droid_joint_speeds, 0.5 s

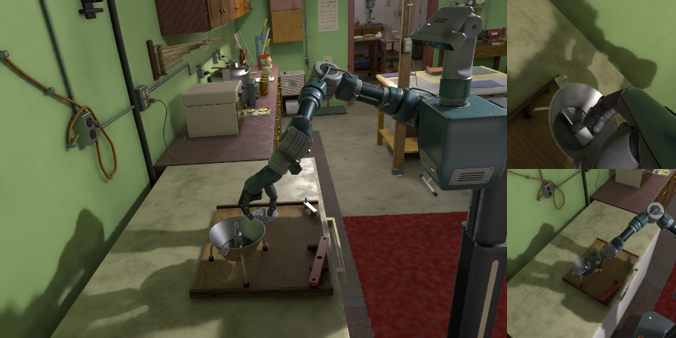R joints 113 7 -114 89 -107 59 -98, 596 126 194, 4 -1 -100, 99 15 4, 38, tips 15 20 124, 24 73 125, 6 74 125, -10 41 64, -22 40 58. Torso joints 776. Base. Camera 506 1035 739, 10 -91 -41, -99 -6 -10

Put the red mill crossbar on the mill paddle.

[-0.05, -0.23, -0.05, 0.48, -0.13, 0.47, 1.14, 0.60, 0.000, 0.000, 0.000, 0.000, 0.000, 0.000, 0.000, 0.000, 0.000, 0.000, 0.000, 0.004, 0.000, 0.000, 0.000, 0.000, 0.000, 0.000, 0.000]
